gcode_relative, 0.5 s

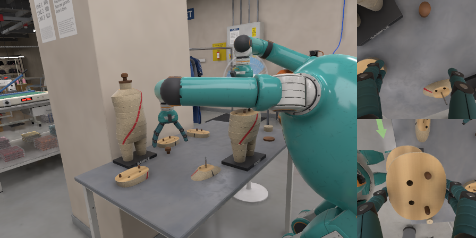R 350 -1 1004, 0 0 -100, 100 -3 0, 106, tips 0 -63 146, 12 60 147, -12 60 147. L 586 241 836, 0 0 -100, -52 -85 0, 126, tips 0 75 146, 12 -74 146, -12 -74 147. Base. Camera -167 950 1195, 68 -70 -24, -73 -68 -7

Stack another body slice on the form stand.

T1 G91 G1 X-15.1 Y17.9 Z-13.4 A-0.2 B-0.2 C0.6 S91.1
